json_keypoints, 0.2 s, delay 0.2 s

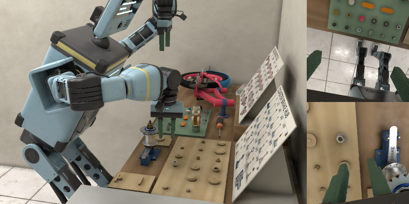R 467 -253 117, -1 1 -100, -99 -15 1, 30. L 354 213 354, 0 0 -100, 0 -100 0, 110. Base. Camera 715 -1389 627, -24 92 -32, 97 25 -1
{"right": {"points": [468.1, -253.4, 237.0, 491.9, -248.8, 116.8, 442.1, -256.6, 117.2]}, "left": {"points": [354.1, 213.0, 473.6, 354.4, 148.0, 353.6, 354.0, 278.0, 353.6]}, "base": [0.0, 0.0, 0.000]}

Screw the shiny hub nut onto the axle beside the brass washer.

{"right": {"points": [502.1, -279.4, 183.5, 523.7, -267.4, 63.4, 479.4, -291.5, 63.6]}, "left": {"points": [353.8, 213.0, 473.9, 354.2, 148.1, 353.9, 353.8, 278.1, 354.0]}, "base": [-0.1, -0.1, 0.000]}
